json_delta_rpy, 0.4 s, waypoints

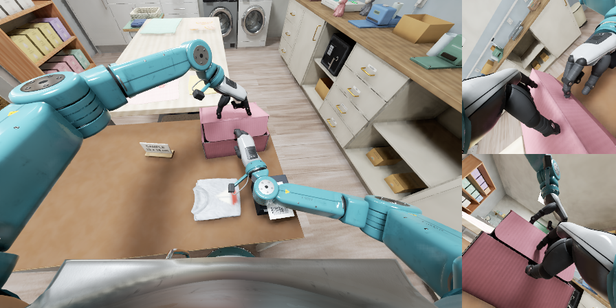R 511 -20 929, 78 28 -56, 57 6 82, 27, tips 15 17 124, 15 75 125, 6 44 75. L 576 -13 996, 8 1 -100, -12 99 0, 66, tips 17 7 123, 15 -104 124, 6 -44 74. Base. Head 0 54. Camera 136 0 1364, 58 0 -81, 0 -100 0

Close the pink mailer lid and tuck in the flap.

{"right": {"position": {"x": 1.6, "y": 0.7, "z": -2.5}, "rotation": {"roll": 0.0, "pitch": 0.1, "yaw": 0.0}, "grip": 0.31, "thumb": {"thumb_x": -0.1, "thumb_y": 0.3, "thumb_z": -0.2}, "index": {"index_x": -0.7, "index_y": 4.0, "index_z": 0.7}, "middle": {"middle_x": -0.1, "middle_y": 0.0, "middle_z": 0.1}}, "left": {"position": {"x": -3.1, "y": -1.0, "z": -9.5}, "rotation": {"roll": -0.1, "pitch": 0.0, "yaw": 0.1}, "thumb": {"thumb_x": 1.6, "thumb_y": -0.2, "thumb_z": 0.1}, "index": {"index_x": 0.5, "index_y": -2.5, "index_z": -1.0}, "middle": {"middle_x": -0.1, "middle_y": -0.4, "middle_z": 0.3}}}
